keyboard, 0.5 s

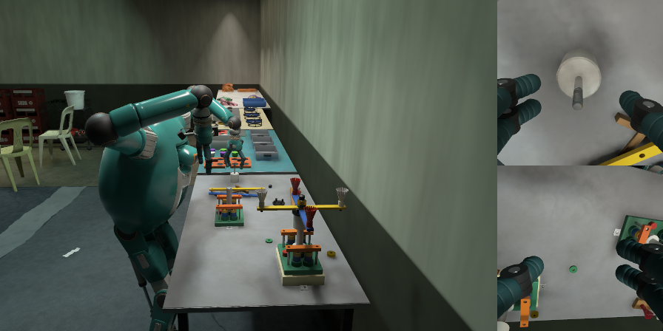R -139 368 1224, 2 98 21, -28 -20 94, 60, tips 0 -39 145, 12 37 147, -12 38 146. L -72 610 2015, 0 100 1, 85 1 -53, 65, tips 0 42 146, 12 -40 146, -12 -41 146. Base. Camera 1506, 0 29 96, 100 -1 0

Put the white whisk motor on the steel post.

L> a1 f51 s1 x18 thumb 0 -7 0 index 0 7 0 middle 0 7 0
